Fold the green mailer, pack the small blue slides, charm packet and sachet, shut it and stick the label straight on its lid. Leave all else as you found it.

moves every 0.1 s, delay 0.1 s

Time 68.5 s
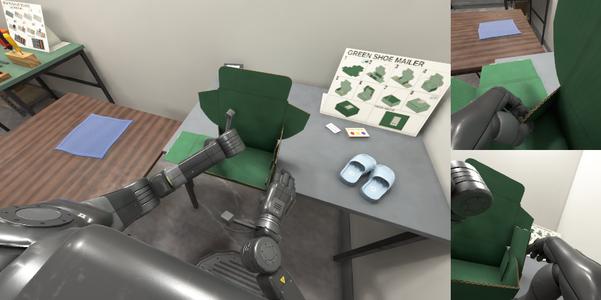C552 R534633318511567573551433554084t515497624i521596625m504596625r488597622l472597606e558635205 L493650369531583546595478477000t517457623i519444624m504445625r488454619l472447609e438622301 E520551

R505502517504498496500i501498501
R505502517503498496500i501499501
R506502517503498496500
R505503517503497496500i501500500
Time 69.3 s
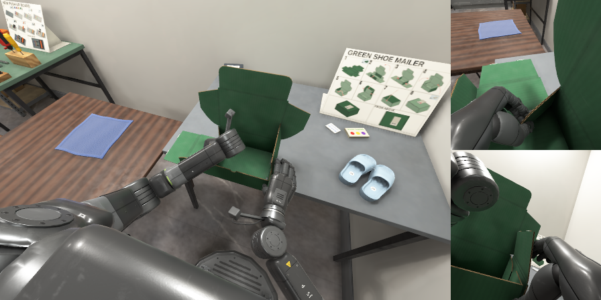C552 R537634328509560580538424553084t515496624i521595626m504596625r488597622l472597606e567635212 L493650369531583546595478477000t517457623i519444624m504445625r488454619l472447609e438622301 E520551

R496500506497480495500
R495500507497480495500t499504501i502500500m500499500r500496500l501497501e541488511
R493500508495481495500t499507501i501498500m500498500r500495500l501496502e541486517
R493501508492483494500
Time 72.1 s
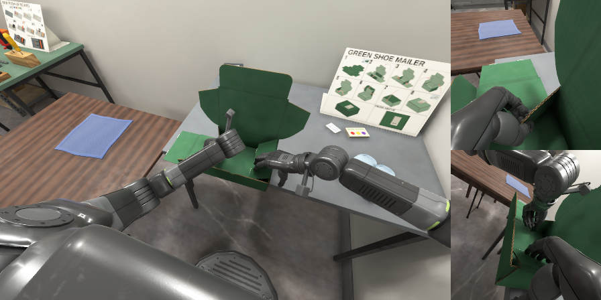C552 R536643331488599507419486557085t515497625i521597626m504598625r487598621l472597606e615587261 L493650369531583546595478477000t517457623i519444625m504445625r488454619l472447609e438622301 E520551

R508504511500482502500
R509504514499484504500m500498501
R510506520496490509500i500499500r500499500
R511508525493496513500i500498500m500497501
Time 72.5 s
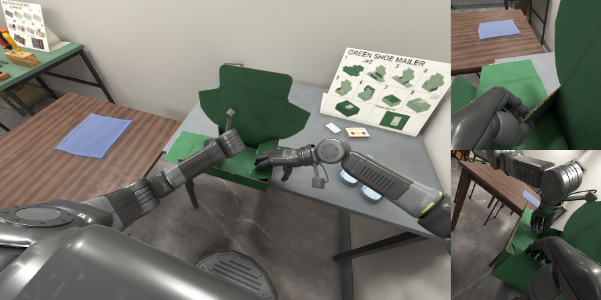C552 R539643335483598505408483535086t515497625i521598626m504598625r487597622l473594607e612588264 L493650369531583546595478477000t517457623i519444625m504445625r488454619l472447609e438622301 E520551

R508507518494499510500m499496500
Ri500498500
Rr500499500
Rm499496500
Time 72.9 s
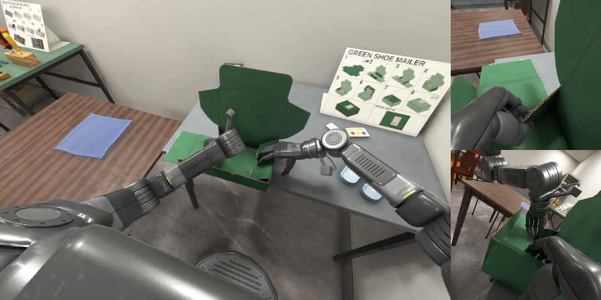C553 R541645341470595497409472532085t515497625i521597625m504598626r487597622l473594607e605593267 L493650368531583546595478477000t517457623i519444625m504445625r488454619l472447609e438622300 E520551

Rt500502500m499499500r500501500l499496502
R501502502499502499500t500504500i500499500m499500500l499494502
R500502503499503499500i499500500m500501500
R498502503t500504500i499500500
R498501502t500503500l499500500
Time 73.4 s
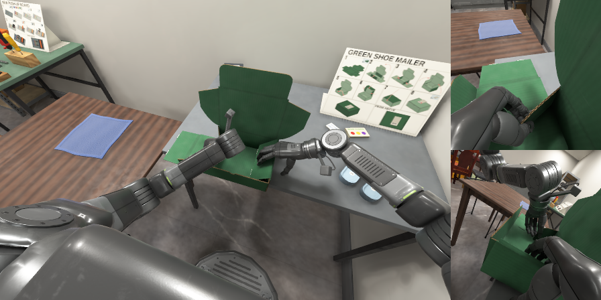C553 R541645341470595498410473534081t515501625i521597625m504598625r487598622l473590609e605593267 L493650369531583546595478477000t517457623i519444625m504445625r488454619l472447609e438622300 E520551

R497500502t500503500l499500500
R497500503t500503500i501500500
R496501504500501501500t500503500
R497502505t500503500
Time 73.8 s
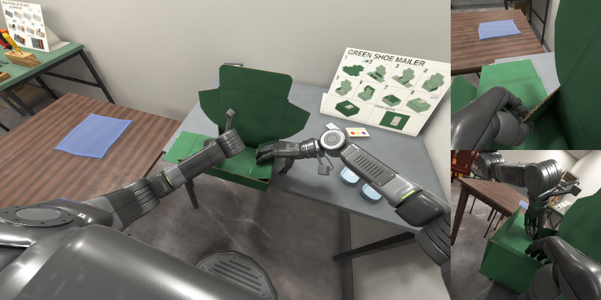C553 R540645342471596498410473534079t515504625i520597625m504599625r487598622l473590609e605593268 L493650369531583546595478477000t517457623i519444625m504445625r488454619l472447609e438622300 E520551

R498504504498500496500t500503500
R498505503497498491500t500503500e497487512
R499506502496498489500t500503500
R500507501496499490500t500503500
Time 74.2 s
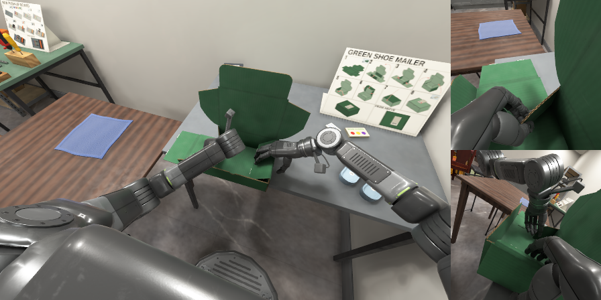C553 R539646343475597496409478534075t515508625i521597625m504599625r487598622l472590609e604591270 L493650369531583546595478477000t517457623i519444625m504445625r488454619l472447609e438622300 E520551

R500508501497499491500
R501508501497499493500t499503500 L502514500
R502509500497500494500 L501512500
R502510500498500495500m500499500 L501510499
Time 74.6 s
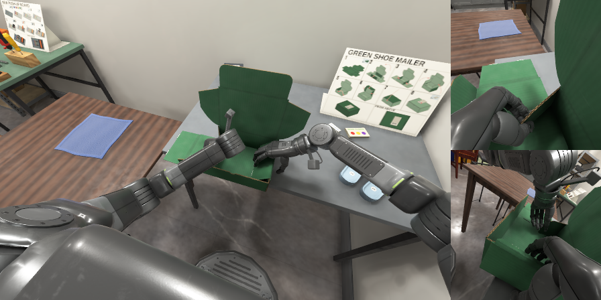C553 R539648343487599493406490533073t515510625i521598625m504600625r487599622l472590609e602587274 L493650369531583546595478477000t517457623i519444625m504445625r488454619l472447609e438622300 E520551

R503510500t500502499m500499500 L501508499
R503510499498500497500t500502500r500499500 L502507499
R504509498t500502500 L502505499
R505510498t500503500r500499500 L502503498
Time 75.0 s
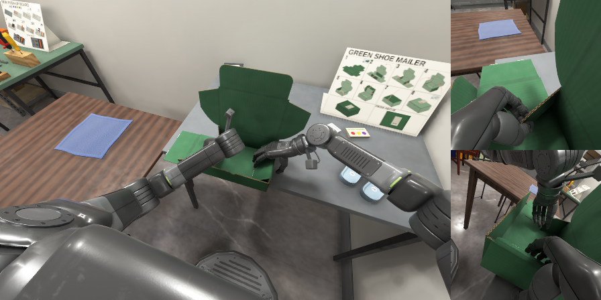C553 R539649342490599492406493533072t515513624i522599625m505601625r487600621l473591609e602587274 L493650368531583546595477477000t517457622i519443625m504444625r488454619l472447609e438622300 E520551

R506510498t500502500 L501501498
R506510497t500502500 L501499498
R503503498
R503502498499500499500t500501500
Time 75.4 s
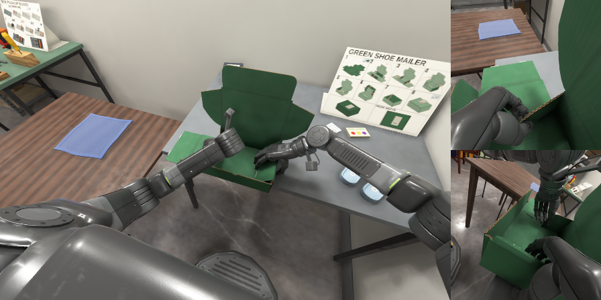C553 R541651341491599491406494533068t515516624i522598625m504599625r488599621l473592608e602588273 L493649367531584544594477477000t516456622i519444625m504444626r488454619l472447609e437622299 E520551

R503501498t500501500
R503501498t500501500 Lt506464478m501514493
R503501497499503499500t500501500
R503502497499505500500t500501500
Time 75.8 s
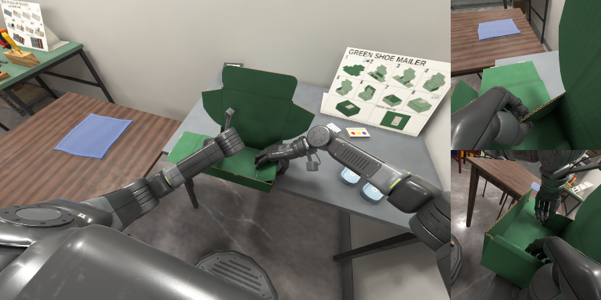C553 R541651341491599491406495533067t515517624i521598625m504599625r488599621l473592608e602588273 L493649367532584544594477476000t516457622i519444625m504444626r488454619l472447609e438622299 E520551

R502502498499505500500t500501500i499495501m500498501r500498500l500501500
Rt500504499i499494501m500497500
hold
R501500499t500505499i500494501m500498500r500498501l499500500
